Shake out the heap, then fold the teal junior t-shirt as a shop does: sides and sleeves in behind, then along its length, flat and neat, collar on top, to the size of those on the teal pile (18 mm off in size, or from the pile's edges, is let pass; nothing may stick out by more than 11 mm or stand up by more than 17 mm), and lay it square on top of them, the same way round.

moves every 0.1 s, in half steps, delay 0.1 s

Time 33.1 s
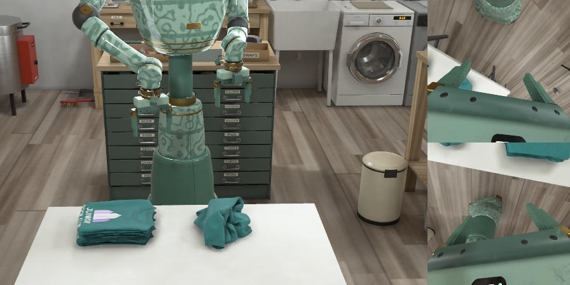C523 R448698738500600500410500457110e394604765 L518686781499600500590501543110e525631854

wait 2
B503501498
B506502496
B508503494
B511503493
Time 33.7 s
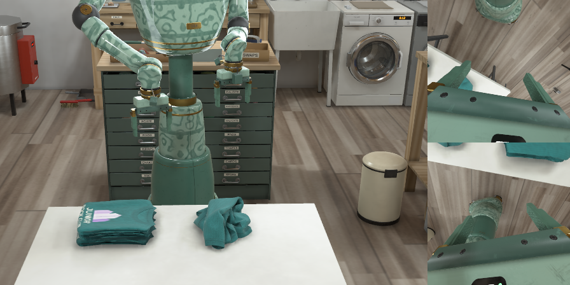C523 R448698737500600500409500458110e394604764 L518686780500600499591501542110e526631853

B514504491
B516505489
B518506487
B521506485
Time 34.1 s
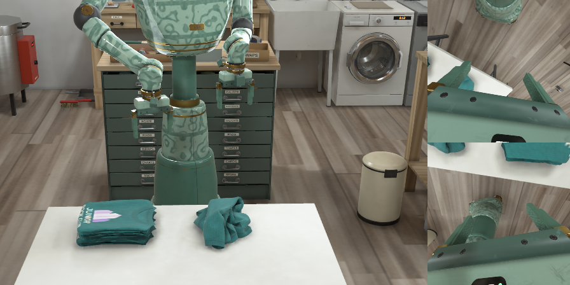C523 R448698734500600500408500460110e396604762 L520686775500600500592501540110e530631847

B523507484
B525508483
R500500500 B527508482
B528508481
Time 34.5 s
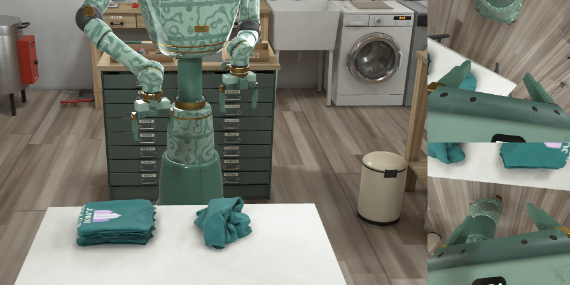C523 R450698727500600500406500465110e398604758 L523686765500600500594501535110e536631837

B529509480
B531510479
B532510478
B532509477
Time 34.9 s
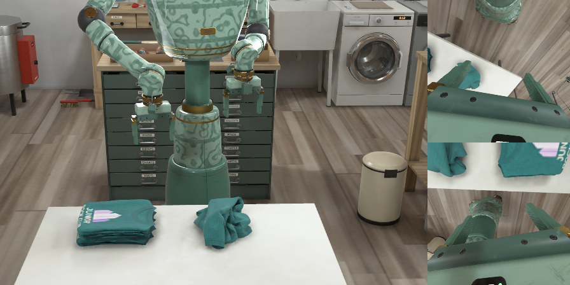C523 R451698717500600500404500471110e402604751 L527686750499600500596501529110e545631819

B533509477
B533510477
B533510477
B533510478
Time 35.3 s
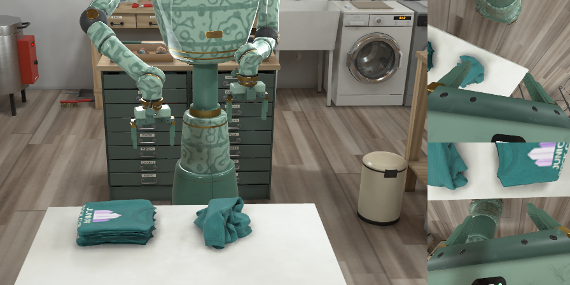C523 R451698709500600500403500477110e404604746 L529686737499600500597501523110e551631807

B533510478
B532510478
B530509479
L499498502 B529509480
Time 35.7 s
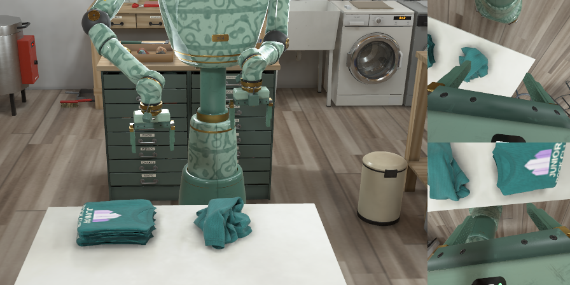C523 R451698698500600500401500484110e407604738 L531686720499600500599501516110e558631787

B528508481
B527508481
B525508483
B523507484
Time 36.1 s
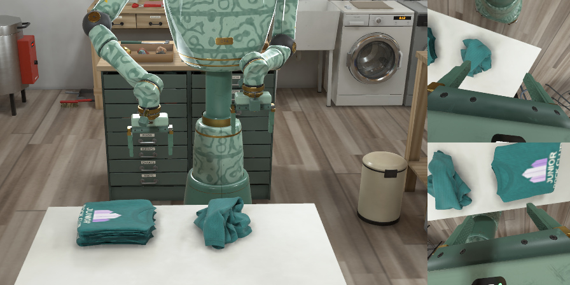C523 R451698690500600500401500490110e409604733 L532686708499600500599501510110e563631773

B520506486
B518506487
B516505489
B514504491
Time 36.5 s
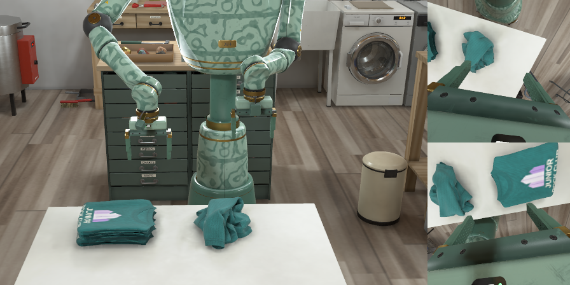C523 R450698685500600500400500493110e410604729 L532686700499600500600501507110e565631765

B511503493
B508503494
B505502496
hold
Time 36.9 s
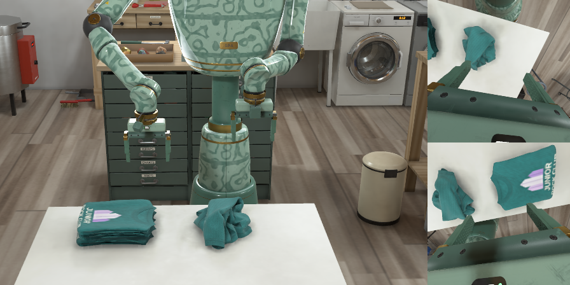C523 R450698681500600500400500496110e410604727 L531686694499600500600501504110e566631759

hold
hold
hold
hold
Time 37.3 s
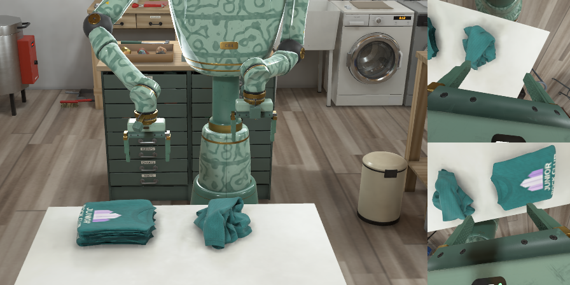C523 R450698681500600500400500496110e410604727 L531686694499600500600501504110e566631758

hold
R500504500 L500504500
R499516502e502526509 L499516502e500516500
R501530502e501546513 L500530500e500534500
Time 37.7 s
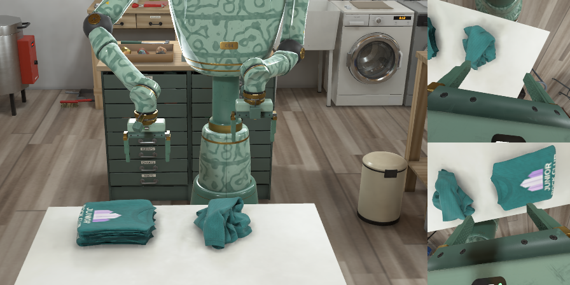C523 R450698681500600500400500496110e411604727 L531686694499600500600501504110e566631758

R499544502e503558513 L502544501e500544500
R500552500e508558510 L500552500e502542499
R502550501e506554508 L500550500e502542499
R502546501e504552507 L500546500e502542501
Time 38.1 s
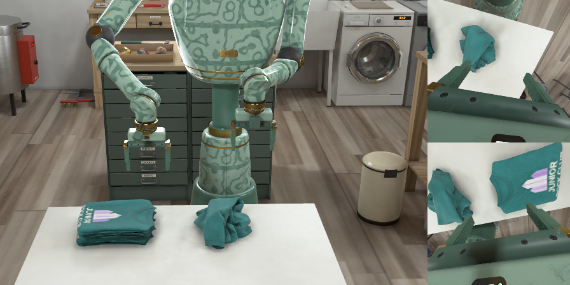C523 R449707681500600500400500496110e411615729 L531695694499600500600501504110e566639758

R499542502e502550507 L499540502e500542500
R500540500e500546506 L499540502e499542502
R500538500e499546504 L500538500e499542502
R500540500e500548506 L500540500e500542500
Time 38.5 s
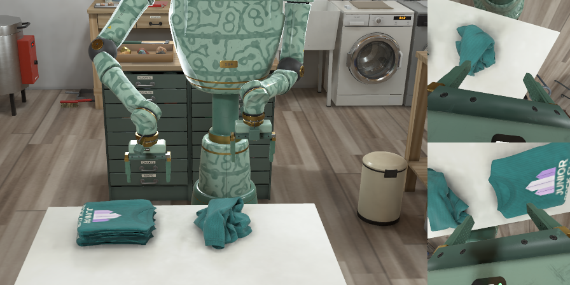C523 R450717681500600500400500496110e412626731 L531704694499600500600501504110e566648758

R499540502e500548506 L500538500e500542500
R502538501e500548506 L502540501e500542500
R500532500e498546508 L502534501e498542501
R500522500e496538507 L499520502e497536503
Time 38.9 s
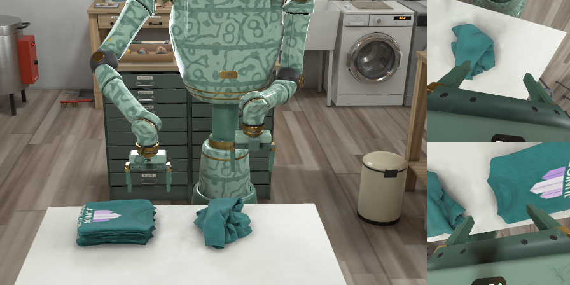C523 R450725681500600500400500496110e412636732 L531713694499600500600501504110e566657758

R499508502e498520506
Re501506504 L500500500
hold
hold
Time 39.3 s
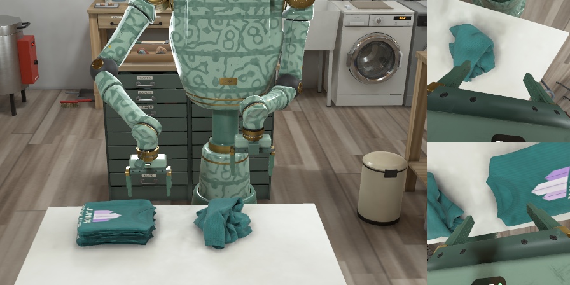C523 R450728681499600499400499496110e412641733 L531715694499600500600501504110e566661758

hold
R500500500
R500498500e494504498 L499498502e495510503
Re490510499 Le493518504
Re488516499 L500500500e491524504
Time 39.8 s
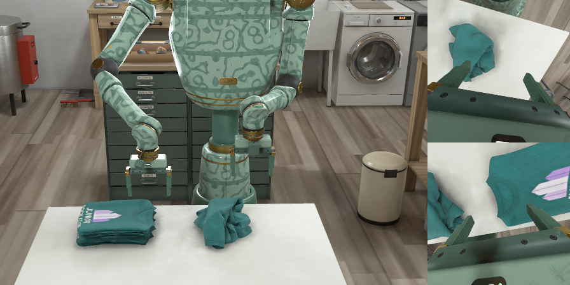C523 R450728681499600500400499496110e411642733 L531715694499600500600501504110e565663759

R500500500 Le491520502
hold
L499500502
hold
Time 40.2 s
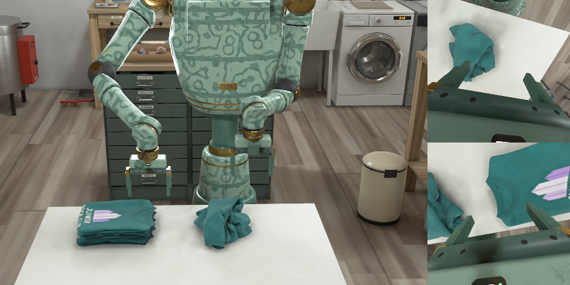C523 R449728681499600500400499496110e410644733 L531715694499600500600501504110e564666759

hold
hold
R511500497498502499500 L509498498498504501500
R521498491498506499496 L517496498493510502500
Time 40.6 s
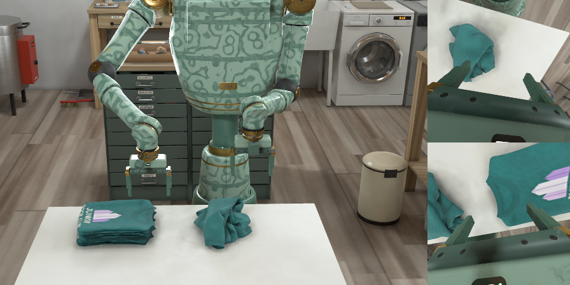C523 R450728681499600499400499496110e410644733 L531715694499600500600501504110e564666759

R530496489496506499500 L523494500491514504500
R534496488496508499495 L523494498488516505500
R536496487494508498500 L526492496488518505500
R539496483494508498500 L528492497488520505500
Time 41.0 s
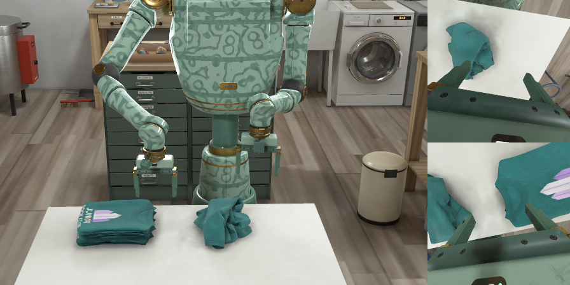C523 R456727679500600497400500501104e413645732 L536714693496600493600504493110e571667761

R541496484494510498500 L532492498486520505500
R545496485494510498496 L534492496486520507500
R546496483492510498500 L534490496486522507500
R548496481492510498500 L536490497486524507500
